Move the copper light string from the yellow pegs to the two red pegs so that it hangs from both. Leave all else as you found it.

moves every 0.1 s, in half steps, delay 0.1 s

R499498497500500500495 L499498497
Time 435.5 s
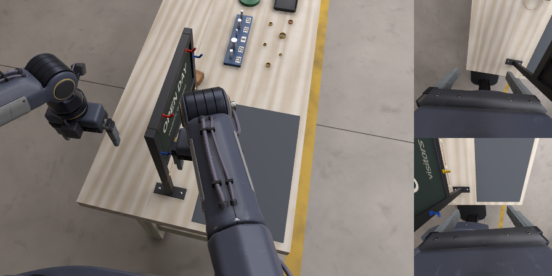C562 R496674321500600500599500487110e512600245 L427681342500600500599500487110e377601285

R499504502503502507500
R500514507505504518488
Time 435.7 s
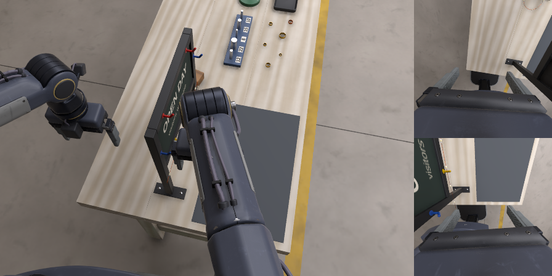C562 R496675321496600501599504486110e512600245 L427680342500600500599500487110e377601285

R500524512509504527500
R500528514512506534481
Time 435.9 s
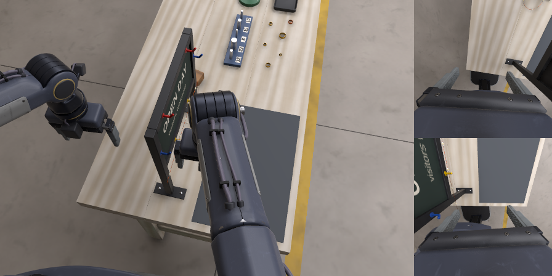C562 R496678323485599505598515484092e512600244 L427680342500600500599500487110e377601285

R502528520511506535500 L498500499
R504526528510506537494
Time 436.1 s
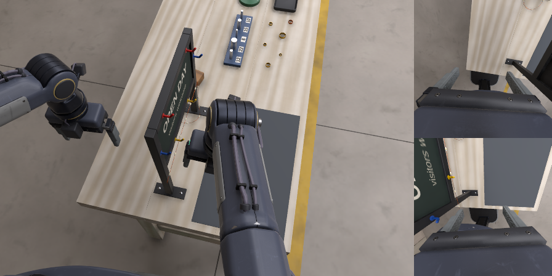C562 R497681325472596509594529483085e513601245 L427680342500600500599500487110e377601285

R503522533512508538500
R501516532513508536493
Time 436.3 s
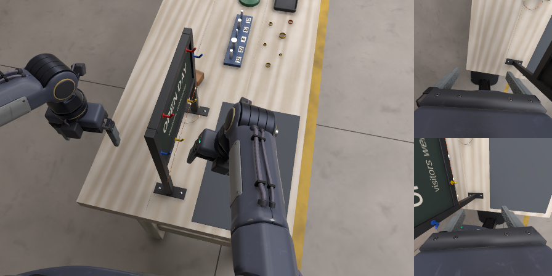C562 R497683329459590514589543482079e514601247 L427681342500600500599500487110e377602285

R501510529514506535500
R500506526513506536493
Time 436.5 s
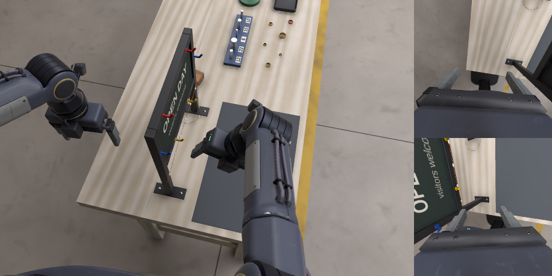C562 R497684332448583520582555482072e516602250 L427681342500600500599500487110e377601285

R498504525511508535500
R500502526511508535493
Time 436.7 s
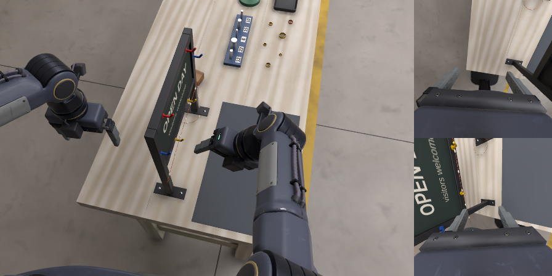C562 R497685335438575524573566482065e518604252 L427681342500600500599500487110e377601285

R501502529513506536500
R501502529513506536493
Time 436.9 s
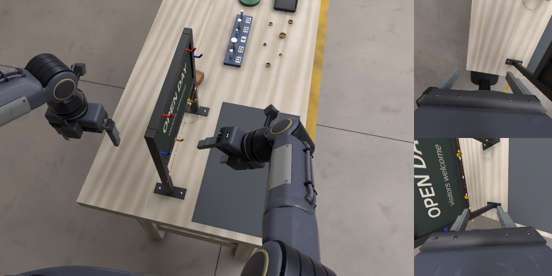C562 R498685338432567528566573484064e521606256 L427681342500600500599500487110e377601285

R501502532512506538500
R503502533511506535494
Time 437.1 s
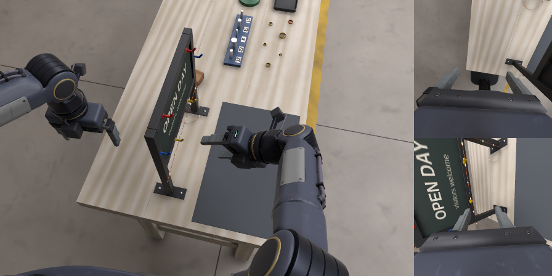C562 R498686342422553533551585486051e525609260 L427681342500600500599500487110e377601285

R503502533511506535500
R505502534511508535493
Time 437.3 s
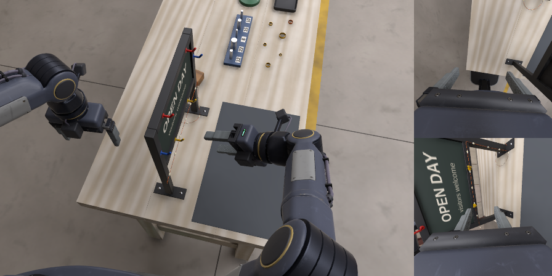C562 R499686345418544536543590488051e529613263 L427681342500600500599500487110e377601285

R505502534511508535500
R506500532512508538494
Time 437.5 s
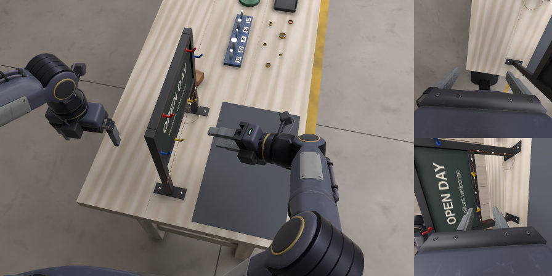C562 R499686349414531540530595491044e533618267 L427681342500600500599500487110e377601285

R506500532511506535500
R507500530511506535497
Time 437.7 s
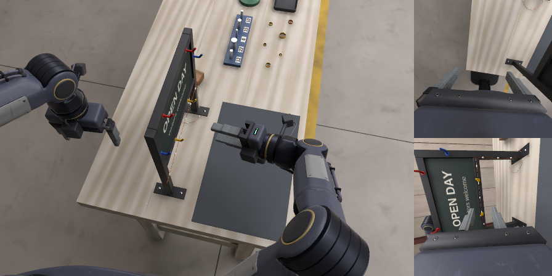C562 R500687353412517543517598495038e538624271 L427681342500600500599500487110e377601285

R506500525511506528500
R504500517506504520500
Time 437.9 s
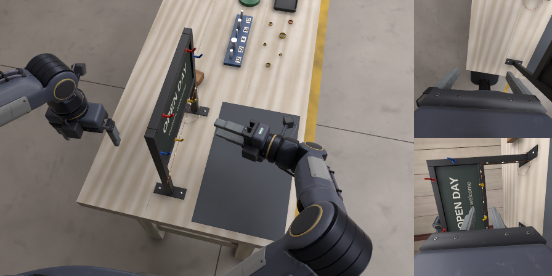C562 R501687356411506546506600498035e541629273 L427681342500600500599500487110e377601285

R501498510504502512500
hold
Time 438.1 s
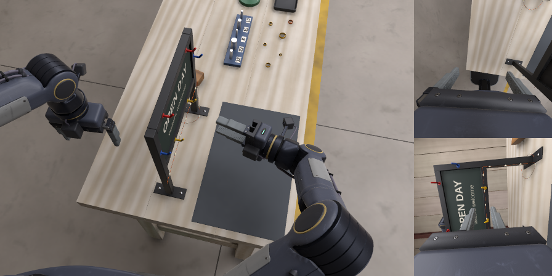C562 R502687357411500546500600500035e542632275 L427681342500600500599500487110e377601285

hold
hold
hold
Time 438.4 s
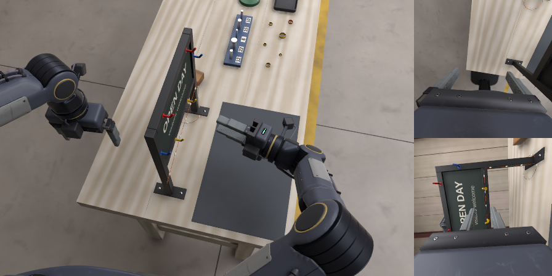C562 R502687357411500546500600500035e543632275 L427681342500600500599500487110e377601285

R497498498
R495498497
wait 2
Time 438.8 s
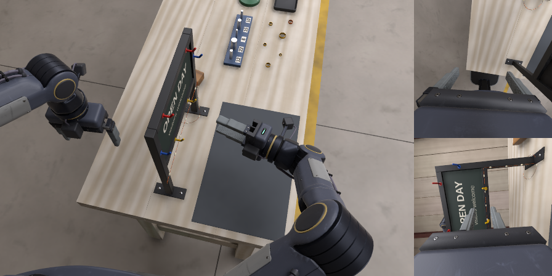C562 R501687357411500546500600500035e542632274 L427681342500600500599500487110e377601285

R493498500500500500493
R472502511
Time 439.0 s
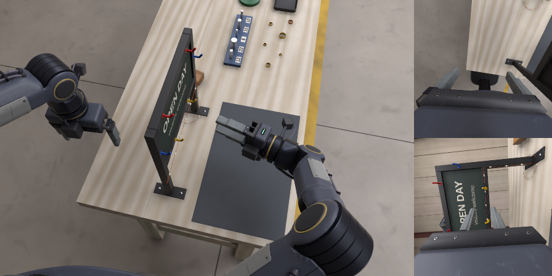C562 R501687357411500546500600500035e542632275 L427681342500600500599500487110e377601285

R447506524500500500486
R435506528
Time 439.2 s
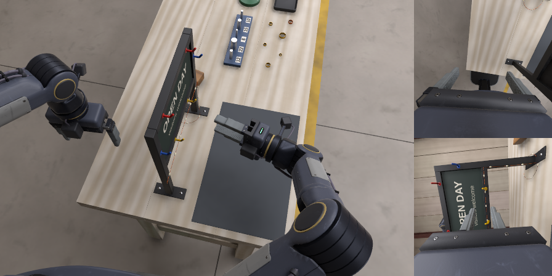C562 R496688360411500546500600500032e542633277 L427681342500600500599500487110e377601285

R435506528500500500487
R447504524
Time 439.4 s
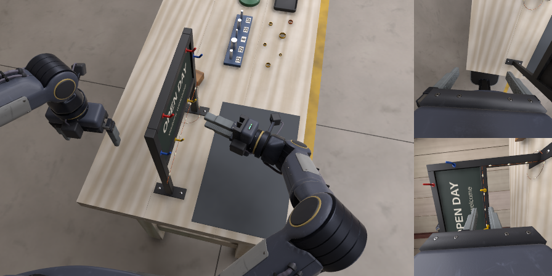C562 R489688363411500546500600500019e540634280 L427681342500600500599500487110e377601285

R461502518
R465498514
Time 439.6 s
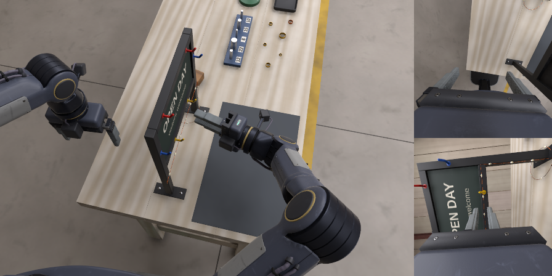C562 R485689366411500546500600500019e539634282 L427681342500600500599500487110e377601285

R469498511
R481498507
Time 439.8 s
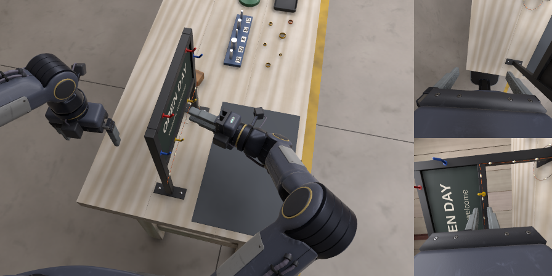C562 R481689367411500546500600500019e538635283 L427681342500600500599500487110e377601285

hold
hold
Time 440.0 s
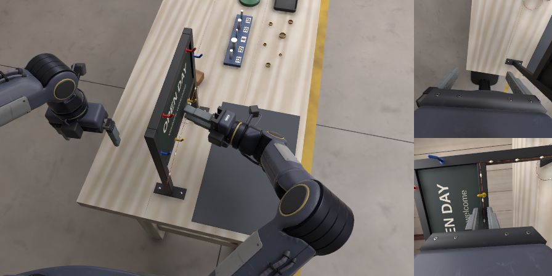C562 R481689368411500546500600500019e538635284 L427681342500600500599500487110e377601285

R499498497500500500480
hold
hold
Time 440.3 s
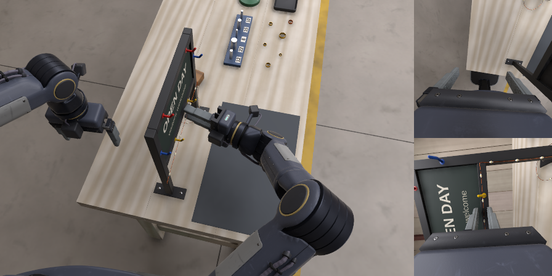C562 R481689368411500546500600500019e538635284 L427681342500600500599500487110e377601285

hold
hold
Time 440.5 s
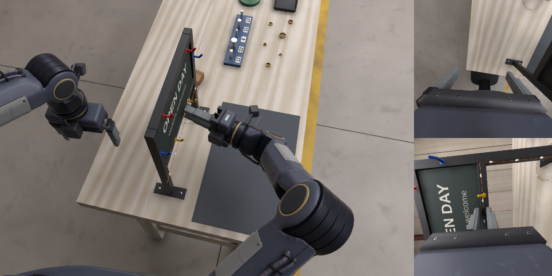C562 R481689368411500546500600500000e538635284 L427681342500600500599500487110e377601285

hold
hold
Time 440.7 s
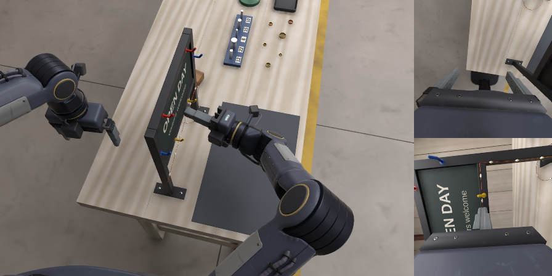C562 R481689368411500546500600500000e538635284 L427681342500600500599500487110e377601285

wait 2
R499474497
R505450496
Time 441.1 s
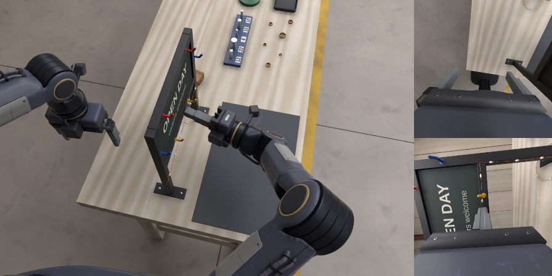C562 R481685368411500546500600500000e538634283 L427681342500600500599500487110e377601285

R524444492
R540452489
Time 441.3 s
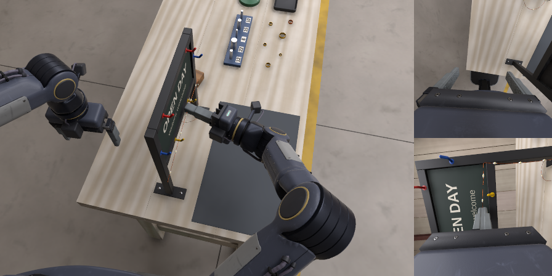C562 R483681367411500546500600500000e537630280 L427681342500600500599500487110e377601285

R534438491
R518414495
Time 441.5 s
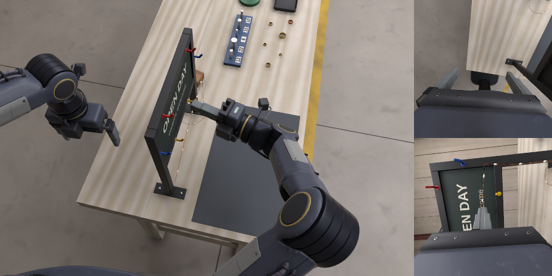C562 R488673366411500547500600500000e537627277 L427681342500600500599500487110e377601285

R502396497
R497392498
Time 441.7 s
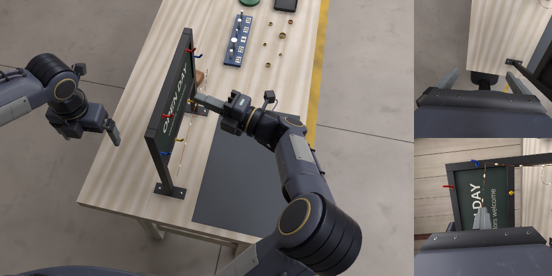C562 R488664366411500546500600500000e534622273 L427681342500600500599500487110e377601285

R496394500
R496396500
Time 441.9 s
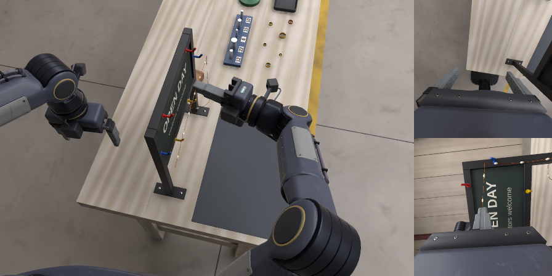C562 R488650366411500546500600500000e531617269 L427681342500600500599500487110e377601285

R497418498
R498440496
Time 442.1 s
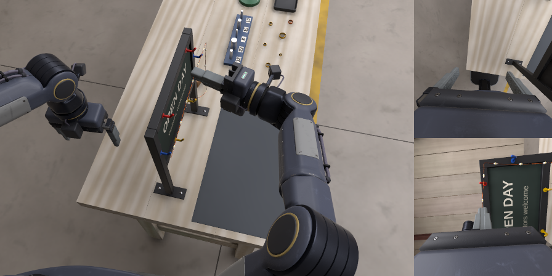C562 R488642366411500546500600500000e529615266 L427681342500600500599500487110e377601285

R498468499
hold
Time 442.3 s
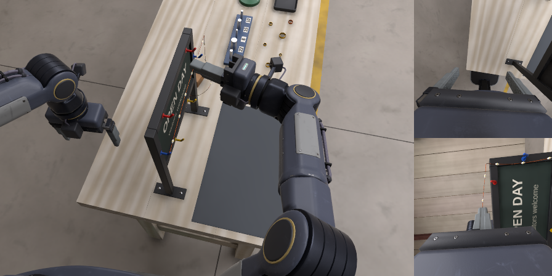C562 R488639366411500546500600500000e528614265 L427681342500600500599500487110e377601285

hold
hold
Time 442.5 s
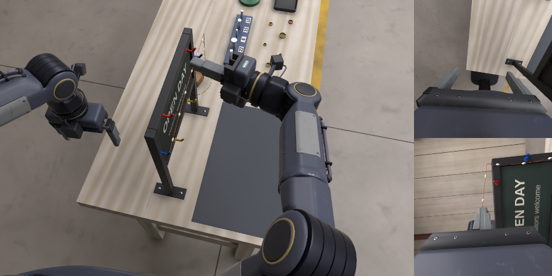C562 R488640366411500546500600500000e528614266 L427681342500600500599500487110e377601285

hold
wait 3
R481498500
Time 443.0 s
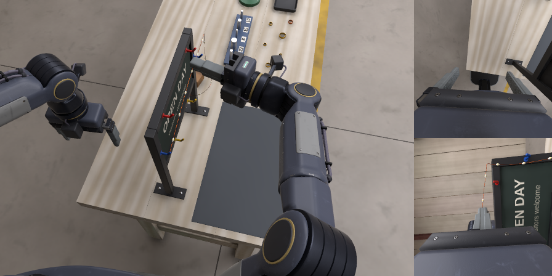C562 R488640366411500546500600500000e528614266 L427681342500600500599500487110e377601285

R465500504
R462506504
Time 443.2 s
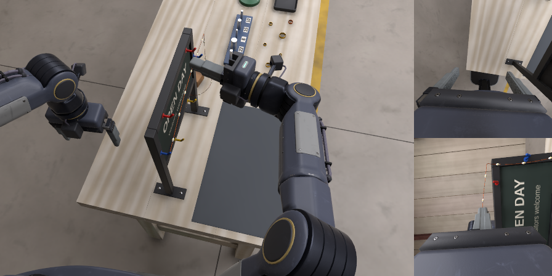C562 R486640367411500546500600500000e528613266 L427681342500600500599500487110e377601285

R471516505
R485524502
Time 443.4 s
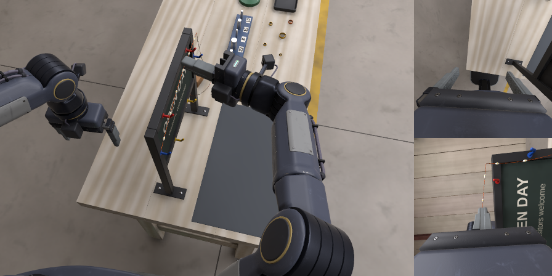C562 R481642368411500546500600500000e528614267 L427681342500600500599500487110e377601285

R494528499
R498528496
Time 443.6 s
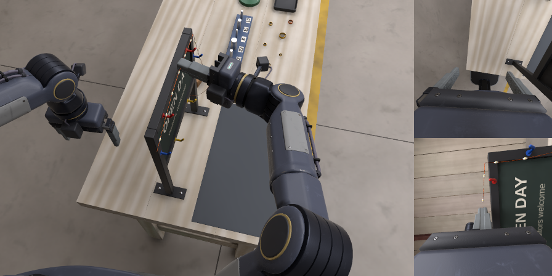C562 R481644368411500546500600500000e528615268 L427681342500600500599500487110e377601285

R499528497
R499516497
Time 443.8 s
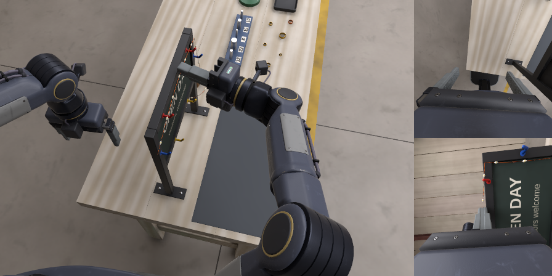C562 R481648368411500546500600500000e529616269 L427681342500600500599500487110e377601285

hold
hold
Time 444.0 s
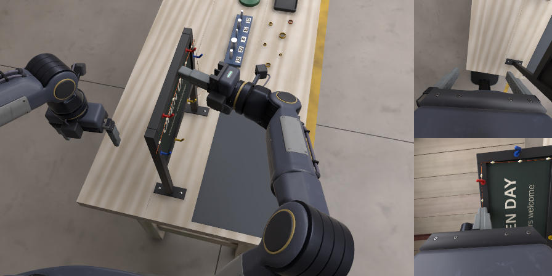C562 R481649368411500546500600500000e529616269 L427681342500600500599500487110e377601285

hold
hold
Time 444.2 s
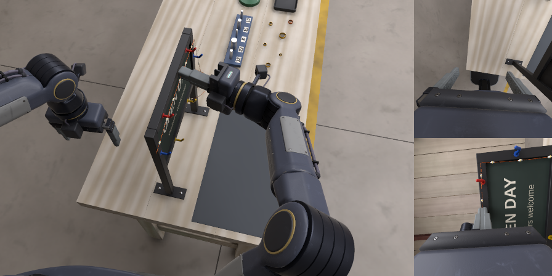C562 R481649368411500546500600500000e529616269 L427681342500600500599500487110e377601285

hold
hold
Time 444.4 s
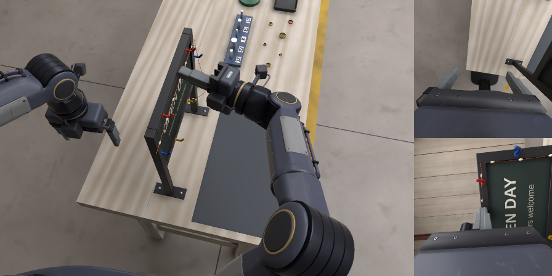C562 R481649368411500546500600500000e529616269 L427681342500600500599500487110e377601285

hold
R498500499500500500525
hold
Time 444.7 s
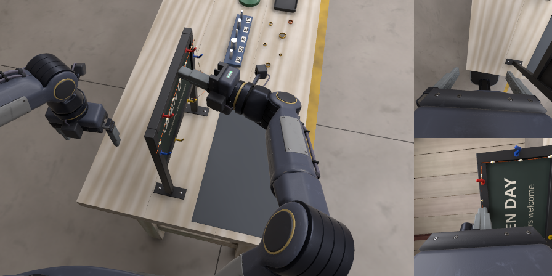C562 R481649368411500546500600500000e529616269 L427681342500600500599500487110e377601285

hold
hold
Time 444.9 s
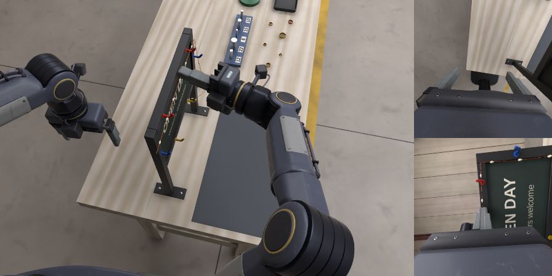C562 R481649368411500546500600500009e529616269 L427681342500600500599500487110e377601285

hold
hold
